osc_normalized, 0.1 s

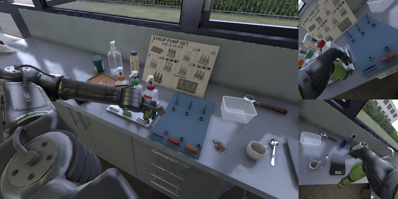R 585 -108 372, 0 0 -100, 100 0 0, 96, tips 15 -12 123, 21 106 124, 4 106 125, -13 107 122, -28 104 102. L 371 389 82, 1 0 -100, -93 -36 -1, 17, tips 15 -31 124, 24 -63 125, 6 -63 125, -10 -40 66, -22 -40 59. Base. Head 48 41. Camera 79 65 575, 50 56 -66, 74 -67 0

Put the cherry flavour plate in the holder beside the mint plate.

[0.000, 0.000, 0.000, 0.000, 0.000, 0.000, -1.00, 0.000, 0.000, 0.000, 0.000, 0.000, 0.000, 0.000, 0.000, 0.000, 0.000, 0.000, 0.000, 0.000, 0.000, 0.000, 0.031, -0.151, 0.004, 0.000, 0.000, 0.000, 0.64, 0.000, 0.000, 0.000, 0.000, 0.000, 0.000, 0.000, 0.000, 0.000, 0.000, 0.000, 0.000, 0.000, 0.000, 0.000, 0.000, 0.000, 0.000, 0.000, 0.000]
